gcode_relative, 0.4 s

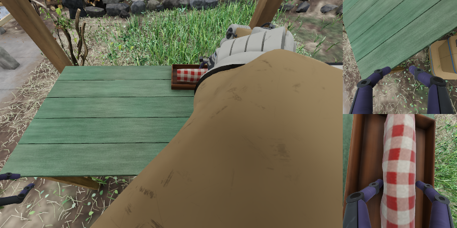R 210 -747 837, 42 -6 -91, 45 -85 26, 73, tips 0 -46 146, 0 44 147. L 508 106 920, 22 -47 -86, -97 0 -25, 40, tips 0 29 146, 0 -28 147. Base. Head -62 56. Camera 50 -65 1425, 26 -48 -84, -88 -47 0

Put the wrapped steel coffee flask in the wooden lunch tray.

T1 G91 G1 X0.1 Y0.5 Z4.7 A0.0 B0.0 C0.0 S84.5
T1 M100 (thumb) 0.0 -2.5 0.0
T1 M100 (index) 0.0 3.1 0.1
T2 G91 G1 X0.0 Y0.0 Z0.0 A0.0 B0.0 C0.0 S40.1
